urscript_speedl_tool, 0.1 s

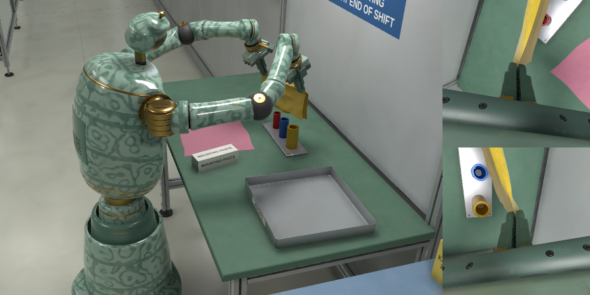R 305 800 1813, 33 91 25, 74 -41 54, 2. L 176 800 1985, 34 91 24, -73 42 -54, 2. Base. Camera 1048, 0 50 86, 100 0 0

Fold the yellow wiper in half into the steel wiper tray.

speedl(in_tool([0.000, 0.000, 0.000, 0.00, 0.00, 0.00]), a=5) # right
rq_move(252) # right
speedl(in_tool([0.000, 0.000, 0.000, 0.00, 0.00, 0.00]), a=5) # left
rq_move(255) # left
set_base([0.024, -0.286, -0.48])
